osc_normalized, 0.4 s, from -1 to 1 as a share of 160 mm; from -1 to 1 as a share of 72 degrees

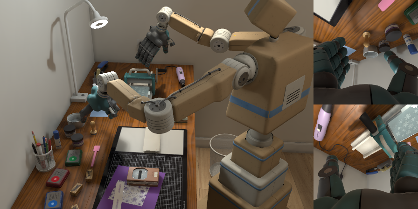R 727 74 240, 32 0 -95, -6 100 -2, 156, tips 0 -96 181, 43 93 184, 14 93 184, -14 93 184, -43 93 184. L 539 598 141, 51 1 -86, -3 100 -1, 105, tips 0 67 180, 43 -64 183, 14 -64 183, -14 -64 183, -43 -64 183. Camera -663 1232 1017, 65 -55 -53, -65 -76 0

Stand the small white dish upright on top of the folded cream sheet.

[0.005, 0.006, -0.004, 0.000, 0.000, 0.000, -1.00, 0.000, 0.000, 0.000, 0.000, 0.000, 0.000, 0.000, 0.000, 0.000, 0.000, 0.000, 0.000, 0.000, 0.000, 0.000, 0.444, 0.119, -0.019, 0.003, -0.003, 0.005, -0.35, 0.000, 0.000, 0.000, 0.000, 0.000, 0.000, 0.000, 0.000, 0.000, 0.000, 0.000, 0.000, 0.000, 0.000, 0.000]
